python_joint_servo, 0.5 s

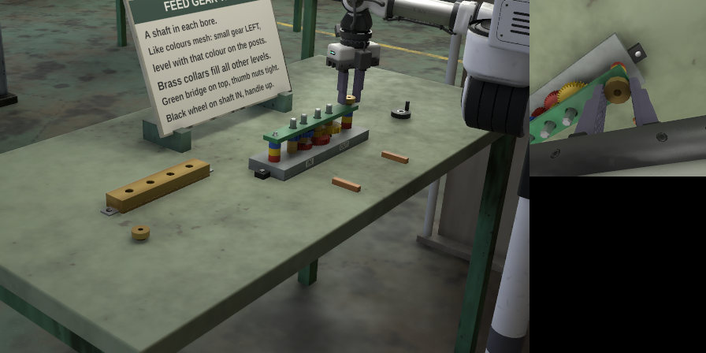R joints 81 93 -84 99 -86 95 -142, 682 -272 916, 1 1 -100, -35 -94 -1, 29. Torso joints 603. Base. Camera -138 1041 1411, 57 -71 -41, -77 -64 4
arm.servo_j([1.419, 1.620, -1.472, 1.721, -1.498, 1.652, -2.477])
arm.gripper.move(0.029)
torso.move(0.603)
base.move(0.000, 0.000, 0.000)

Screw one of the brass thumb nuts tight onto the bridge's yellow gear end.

arm.servo_j([1.422, 1.646, -1.495, 1.720, -1.474, 1.627, -1.397])
arm.gripper.move(0.001)
